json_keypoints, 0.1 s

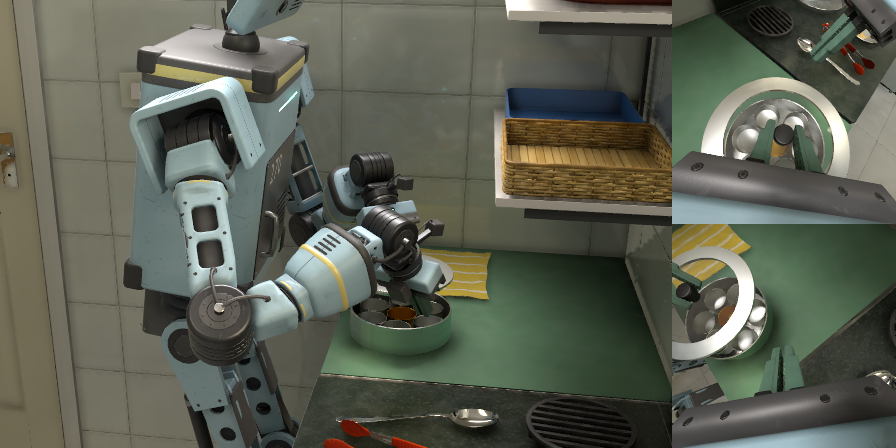R 385 -216 134, 26 48 -84, 88 -47 0, 5. L 334 -51 145, 37 -57 -73, -85 -52 -2, 25. Base. Camera 448 -1651 811, -14 93 -34, 99 15 0
{"right": {"points": [353.4, -273.5, 234.4, 373.8, -210.2, 133.8, 395.6, -221.9, 133.9]}, "left": {"points": [290.1, 17.6, 232.7, 314.6, -63.0, 144.3, 353.2, -39.3, 145.0]}, "base": [0.0, 0.0, 0.000]}

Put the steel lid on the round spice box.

{"right": {"points": [353.2, -273.3, 233.9, 372.5, -209.3, 133.3, 396.5, -222.3, 133.4]}, "left": {"points": [290.1, 17.7, 217.7, 325.4, -56.4, 129.5, 342.4, -45.9, 129.8]}}
